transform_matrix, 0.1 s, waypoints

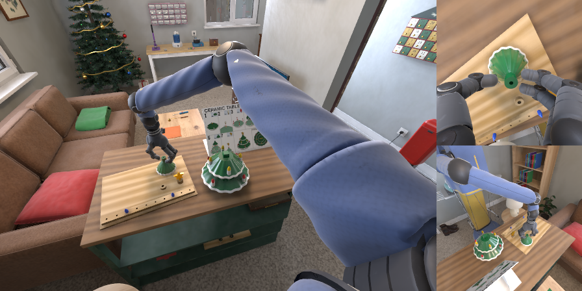R 901 -30 81, -4 -5 -100, -61 -79 6, 40, tips 0 -32 159, 15 30 160, -15 30 160. Camera 138 -36 785, 70 -29 -65, -38 -92 0
matrix: 0.793 -0.608 -0.043 0.901 -0.610 -0.791 -0.046 -0.030 -0.006 0.063 -0.998 0.081; gripper: 0.040; thumb: 0.000 -0.032 0.159; index: 0.015 0.030 0.160; middle: -0.015 0.030 0.160

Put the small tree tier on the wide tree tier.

matrix: 0.793 -0.608 -0.041 0.901 -0.610 -0.791 -0.046 -0.030 -0.005 0.062 -0.998 0.079
